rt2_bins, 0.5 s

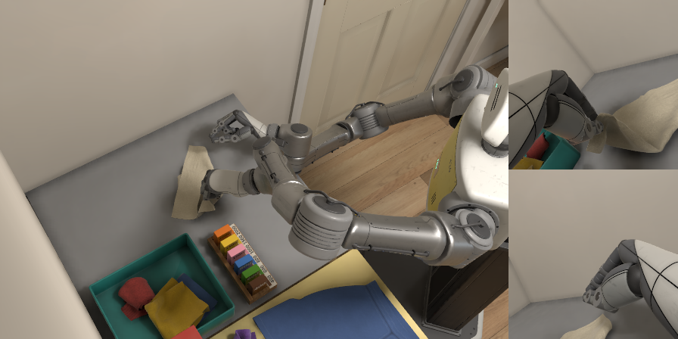R 737 -5 101, 76 54 -37, 65 -65 39, 0, tips 17 44 134, 18 57 136, 7 47 75, -11 44 67. L 696 173 98, 34 6 -94, -93 -16 -34, 0, tips 18 -45 133, 18 -58 134, 7 -49 67, -11 -46 60. Base. Camera 452 919 1504, 9 -52 -85, -96 -26 6

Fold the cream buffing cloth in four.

0 127 128 127 127 128 128 255 128 128 128 128 128 128 128 128 127 128 129 127 128 128 127 128 128 128 255 128 128 128 128 128 128 128 128 128 128 128 128 128 128 128
